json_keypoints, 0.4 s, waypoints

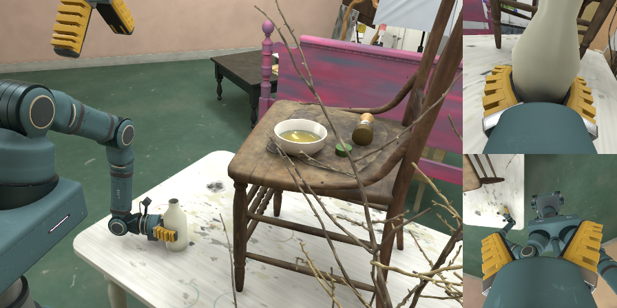R 388 62 1388, 0 0 -100, 0 -100 0, 87. L 221 516 646, 97 25 0, 25 -97 3, 68. Camera 795 -437 1557, -32 80 -50, 93 37 -1
{"right": {"points": [387.9, 62.3, 1507.6, 387.9, 115.9, 1387.6, 388.0, 8.9, 1387.5]}, "left": {"points": [105.3, 485.7, 645.8, 232.5, 473.5, 647.3, 210.2, 558.7, 645.0]}}

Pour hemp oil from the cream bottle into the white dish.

{"right": {"points": [388.1, 62.8, 1507.5, 388.0, 116.3, 1387.5, 388.2, 9.3, 1387.5]}, "left": {"points": [105.2, 485.5, 675.0, 231.3, 478.2, 675.8, 211.2, 554.2, 674.1]}}
